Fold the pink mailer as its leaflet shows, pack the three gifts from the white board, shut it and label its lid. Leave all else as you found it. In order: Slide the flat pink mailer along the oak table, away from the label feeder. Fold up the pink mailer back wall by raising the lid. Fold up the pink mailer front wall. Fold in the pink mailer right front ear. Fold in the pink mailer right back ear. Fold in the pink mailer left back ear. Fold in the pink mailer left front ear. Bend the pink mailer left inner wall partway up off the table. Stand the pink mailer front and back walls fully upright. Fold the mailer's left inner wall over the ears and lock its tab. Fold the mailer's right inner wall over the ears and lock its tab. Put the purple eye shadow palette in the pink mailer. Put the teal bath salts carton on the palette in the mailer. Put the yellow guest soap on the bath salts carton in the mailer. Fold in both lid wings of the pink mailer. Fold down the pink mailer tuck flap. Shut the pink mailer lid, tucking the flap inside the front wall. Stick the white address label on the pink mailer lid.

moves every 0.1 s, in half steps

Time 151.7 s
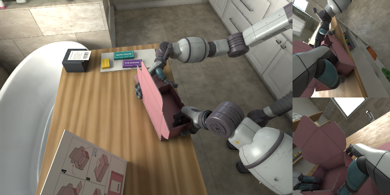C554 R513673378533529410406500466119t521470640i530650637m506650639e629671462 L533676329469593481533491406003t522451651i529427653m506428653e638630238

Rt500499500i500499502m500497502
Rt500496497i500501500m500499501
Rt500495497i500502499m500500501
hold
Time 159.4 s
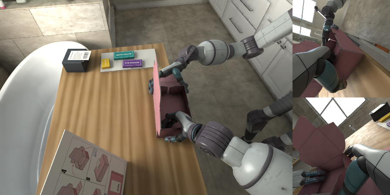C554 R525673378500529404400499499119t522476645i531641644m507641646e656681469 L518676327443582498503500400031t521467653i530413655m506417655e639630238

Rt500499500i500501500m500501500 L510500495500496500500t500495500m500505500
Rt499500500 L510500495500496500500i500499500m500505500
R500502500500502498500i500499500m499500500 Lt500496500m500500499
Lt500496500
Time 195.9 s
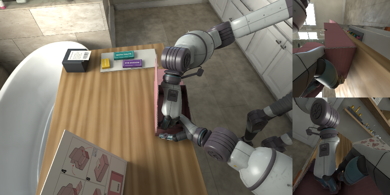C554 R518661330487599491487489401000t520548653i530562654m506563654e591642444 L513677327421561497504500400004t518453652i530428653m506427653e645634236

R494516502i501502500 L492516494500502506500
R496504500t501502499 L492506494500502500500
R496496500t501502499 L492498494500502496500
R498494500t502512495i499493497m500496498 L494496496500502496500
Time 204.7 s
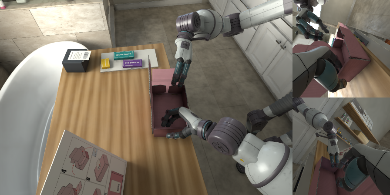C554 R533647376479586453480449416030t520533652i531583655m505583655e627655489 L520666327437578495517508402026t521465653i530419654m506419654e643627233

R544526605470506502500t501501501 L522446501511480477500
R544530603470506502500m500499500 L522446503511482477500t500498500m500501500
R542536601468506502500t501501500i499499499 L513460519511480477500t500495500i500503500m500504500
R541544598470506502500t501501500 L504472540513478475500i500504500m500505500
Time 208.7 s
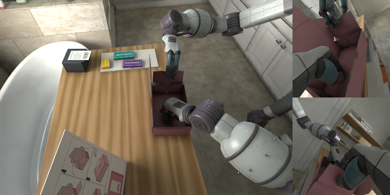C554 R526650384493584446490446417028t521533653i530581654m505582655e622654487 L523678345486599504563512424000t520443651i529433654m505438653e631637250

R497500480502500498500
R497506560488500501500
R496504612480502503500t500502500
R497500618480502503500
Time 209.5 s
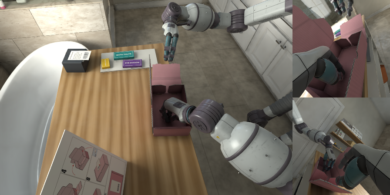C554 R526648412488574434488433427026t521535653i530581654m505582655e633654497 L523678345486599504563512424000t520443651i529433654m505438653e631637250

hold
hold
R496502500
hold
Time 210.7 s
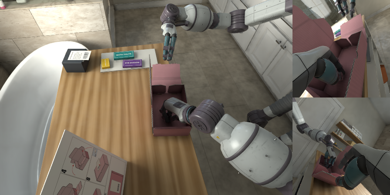C554 R525654419490574433489432427027t521534653i530581654m505582655e635655497 L523678345486599504563512424000t520443651i529433654m505438653e631637250

R486560565498494500500
R489568547498494500500
R491574526498494500500
R491574487498494500500e491514475
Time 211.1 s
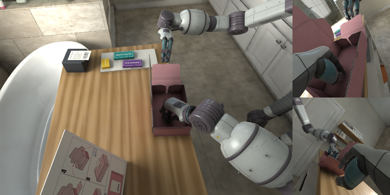C554 R524667427492572431492431428027t521534653i530581654m505582655e635657495 L523678345486599504563512424000t520443651i529433654m505438653e631637250

R491558453500494500500
R490516433
R490474429
R490450429
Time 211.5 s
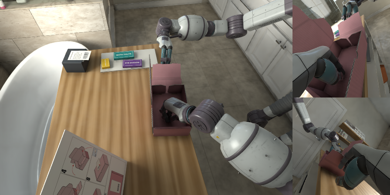C554 R522668414494572431494431428027t521534653i530581654m505582655e631659490 L523678345486599504563512424000t520443651i529433654m505438653e631637250

R492452425
R490468421
R491480415e480506471
R491494411502500498500e480504469
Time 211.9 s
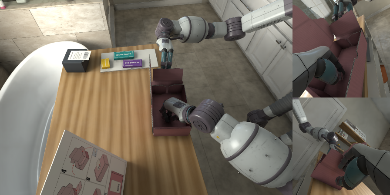C554 R521661398494572431494431428027t521534653i530581654m505581655e627659484 L523678345486599504563512424000t520443651i529433654m505438653e631637250

R491504413506502500500e480504469
R490516429512506509500m501501499e493508480
R489522449517512519500
R488526467523514521500i500505502
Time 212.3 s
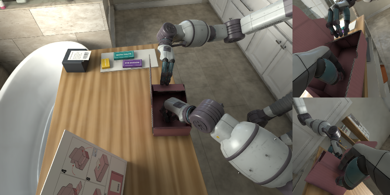C554 R520663386485578439495438422026t521534653i530579653m506582654e625660481 L523678345486599504563512424000t520443651i529433654m505438653e631637250

R487520479529512520500i500505502
R489516487531508516500m499500501
R491514489533506516500i500501501
R492516492533506514500
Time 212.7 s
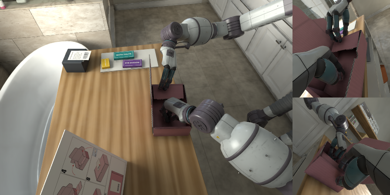C554 R518666384472586458497455411029t521534653i530584656m505582655e623657484 L523678345486599504563512424000t520443651i529433654m505438653e631637250

R491514489533506514500i500499500
R490516491533504514500
R493516490535502514500i500498499
R493520490535502514500
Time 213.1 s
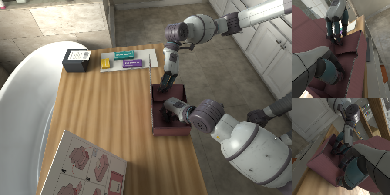C554 R517668383462590479499477403028t521534653i530583655m505582655e619652486 L523678345486599504563512424000t520443651i529433654m505438653e631637250

R490520491533502516500i500498499
R490524493533500518500
R490524495533500518500i500497500
R490524495531498518500i500497500
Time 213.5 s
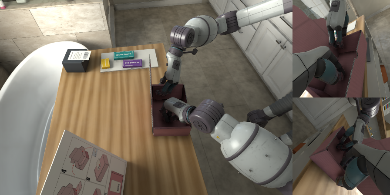C554 R515671382451587499500499400028t521534653i530583655m505582655e615650485 L523678345486599504563512424000t520443651i529433654m505438653e631637250

R490524495529498520500
R490526495523496523500
R490530497515496527500
R490534499504496530500
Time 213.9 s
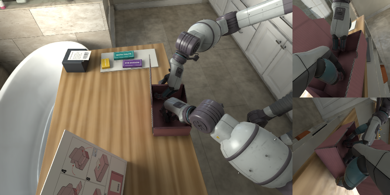C554 R513675382437577509501512401028t521534653i530582655m505582655e615650484 L523678345486599504563512424000t520443651i529433654m505438653e631637250

R488532503494496530500t500502500m500497500
R490526507489498521500t500503499i500497499m500498499
R491516514487500509500t501513497i500491498m501496498
R491514518488500501500t502523493i500483495m501493497
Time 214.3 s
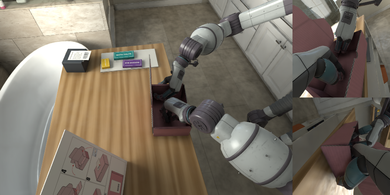C554 R512678382428569502502505400023t521538653i530583655m506579653e623654487 L523678345486599504563512424000t520443651i529433654m505438653e631637250

R491514520488500499500t503528491i500478493m501492497
R491512516492500500500i500477492
Ri499477493m500492497
Rm500492498
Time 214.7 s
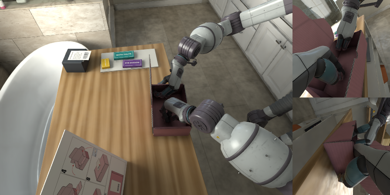C554 R511678384428569499502500400004t520549650i529572652m506574652e625654490 L523678345486599504563512424000t520443651i529433654m505438653e631637250

Rm500493498
Rt505517494i500487496
Ri500486496m500493498
Rt505519493
R494512500498500502500t504516494i500488496
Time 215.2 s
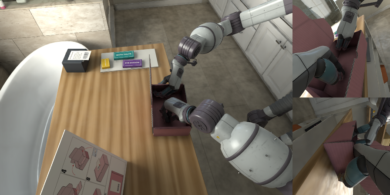C554 R512678384428569499502500400004t520548651i529571653m506572652e625654490 L523678345486599504563512424000t520443651i529433654m505438653e631637250

R494520500499500510500t504515495i500489496m500494498
R494528502499502516500t504513496i500491497m500495498
R494534502499502516500t505512496i500492497
R494542504501500518500t503512496m500498499 L498528500498500498500
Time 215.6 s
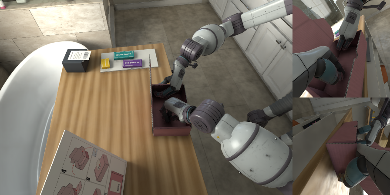C554 R512679384423564499501499400004t520547651i529571653m506572653e628656490 L523678345486599504563512424000t520443651i529433654m505438653e631637250

R492550506503500522500i500493498
R492556506502500528500
R492564506500498532500t503512497
R492568506502498534500
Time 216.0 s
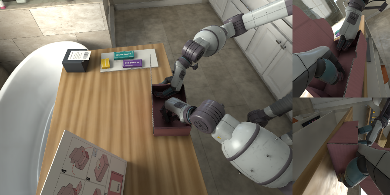C554 R512678384421561500500499400005t520546651i530571653m506573653e630657490 L523678345485599504564513424000t520443651i529433654m505438653e631637250

R492570508502496534500t503511497i500494498
hold
hold
hold
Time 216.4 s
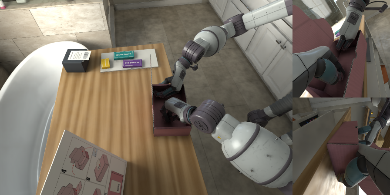C554 R512678383419559498500497400005t522545652i530569653m506572652e630657490 L523678345485599504564512424000t520443651i529433654m505438653e631637250

R493560510507498518500
R493548510507498510500
R492534508506496504500 L496524500
R492520504500496500500t503513496i500493498m501497500 L498520500
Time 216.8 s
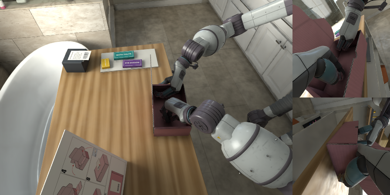C554 R512679384422563500500500400005t519546651i529571653m505572653e628656490 L523678345486599504564512424000t520443651i529433654m505438653e631637250

R490508503499496490500 L498518500
R492498502499498486500 L498514500
R494498500501498490500
R494500500
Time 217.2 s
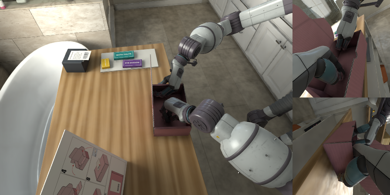C554 R511678384428569499501500400005t520547651i529572654m506573654e624653491 L523678345486599504564512424000t520443651i529433654m505438653e631637250

Ri500491497m500496498
hold
hold
R482502497 L486514497
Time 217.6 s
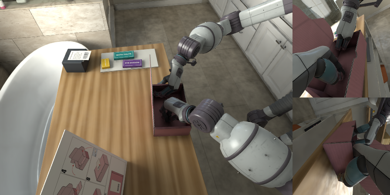C554 R511678384428569499502500400005t521547651i529572654m506573653e624653491 L523678345486599504564512424000t520443651i529433654m505438653e631637250

R464504496500498498500 L470514494498498500500
R444504493500496498500 L452514491498494500500
R434504492500494498500 L440514491498492498500
R426504490500494500500 L435514488498492498500
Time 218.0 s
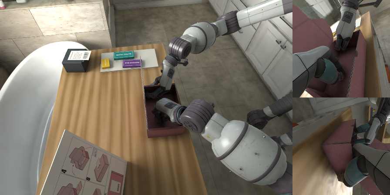C554 R500678382428569497505500400005t521547651i529572654m506573653e618650486 L513678344487599503566511426000t520443651i529433654m505438653e627636254

R424502490500492500500 L433514488498494500500
R426504490 L433514488498494500500
R428502490498494500500 L437514488500492500500e468488530
R440504491498494500500 L445514489
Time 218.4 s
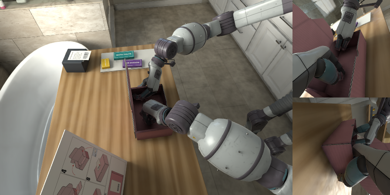C554 R485678380428569493510500400005t520547651i529571654m506573653e608646479 L500678342487599503570511429000t520443651i529433654m505438653e620634260

R452500493t501509498i500493498m500496499 L456510492498496502500
R474502497t501503499i500498499m500499499 L476498495
R492496500500500498500t500499500i500501500m500501500 L490478495t505476489i500518492m501507496
R518476503501502488500 L502438496t504488494i500509495m501499498
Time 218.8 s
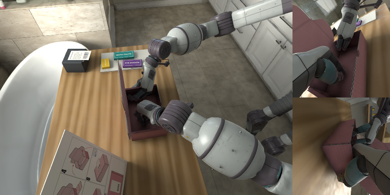C554 R480678379429570492511500401008t520545652i529572654m506574653e604645475 L496675341487599502570511430000t520443651i531433654m505438653e616632263

R536450504501506480500i500501500m500501500 L508404494t502512500i500491499m499483502
R542434504499508474500t500499500i500501500m500501500 L517392487500498500500t501526502i500484501m500478503
R540434504500508472500t500497500i500503500m500503500 L526402473t502524503i500480501m500483501
R532432504500508470500t501491500i500507500m500508500 L543432450502502498500t500522502i500484501m501486500
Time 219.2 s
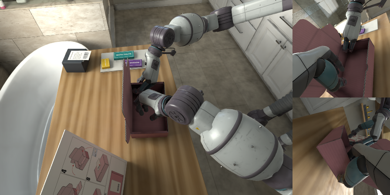C554 R488665381441581495505498400012t520543652i530574654m506576654e602639478 L500654338486599502571511430027t522465653i531416655m505418655e616625257

R528434508500506472500t501496500i500502500m500503500 L556458427504506498500e548480427
R524456543499504482500t501494501i500504501m500504501 L569484412504508496500
R519478583501502490500t501493501i500506501m500505501 L571490408504510496500
R516494607499508490500t501490501i500510500m500508500 L573496412506510494500
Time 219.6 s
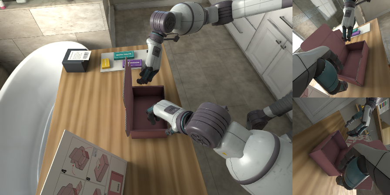C554 R493656391450587497502498400027t521535653i530581655m506583654e601634484 L513650321487599505567512427042t521473653i530411654m506411655e628623242

R510496603497514486500t500488501i500512500m500511500 L571494414506510496500
R509502591495520480500t500488500i500512500m500511500 L571496412506508496500
R508504581495524476500t500488500i500512500m500512500 L569498408504508496500
R510512577495526474500t500488500i500512500m500511500 L569498406504508494500
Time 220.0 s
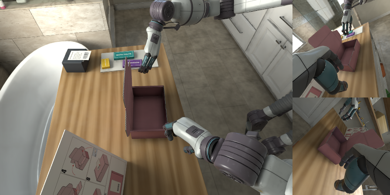C554 R496656410463593500487495401055t521521653i530596654m506597654e607631494 L527648304489599509563514423042t521473653i530411654m506411655e644621229

R512520579496528472500t500490500 L567496414504508494500e575476448
R512526579494528472500t500494500 L545498444504506496500e550480465
R512528579495528474500
R512532577495526474500i500501500
